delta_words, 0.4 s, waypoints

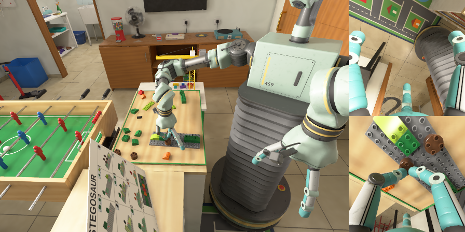R -62 645 644, 0 100 0, 99 0 15, 73, tips 0 -9 146, 11 6 148, -98 56 127. L 262 403 257, 0 100 0, -78 0 62, 142, tips 0 82 147, 71 -41 147, -71 -41 147. Base. Camera 708, -3 62 78, 100 5 0

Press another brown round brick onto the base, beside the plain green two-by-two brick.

R down 8 away 1 tipaway 0 close 2t500500500i497498499m500500500 L right 0 B500500500
